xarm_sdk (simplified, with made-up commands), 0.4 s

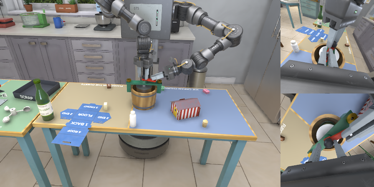R 443 20 205, 0 0 -100, 48 88 0, 41. L 455 85 206, 13 -93 -34, -99 -13 0, 8. Base. Camera 1457 125 702, -85 -10 -52, -12 99 1
right.set_servo_cartesian([443.1, 20.0, 204.6, 179.9, 0.0, 151.1])
right.set_gripper_position(320)
left.set_servo_cartesian([455.2, 84.8, 206.2, -179.7, -69.9, -82.5])
left.set_gripper_position(64)
base.move(0.0, 0.0, 0.0)

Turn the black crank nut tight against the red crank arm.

right.set_servo_cartesian([443.4, 20.3, 204.5, 179.8, 0.0, 163.9])
right.set_gripper_position(204)
left.set_servo_cartesian([454.9, 84.6, 206.1, -179.7, -69.8, -82.5])
left.set_gripper_position(70)
